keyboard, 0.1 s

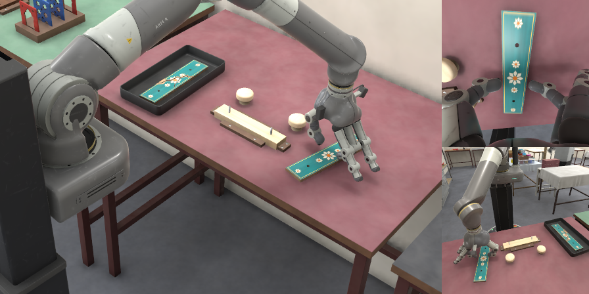R 310 1157 1430, 0 100 0, 61 0 -79, 51, tips 0 -38 160, 30 123 159, 0 36 163, -30 124 157. Base. Camera 1988, 2 63 78, 100 -3 0

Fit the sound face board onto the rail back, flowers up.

> d1 f5
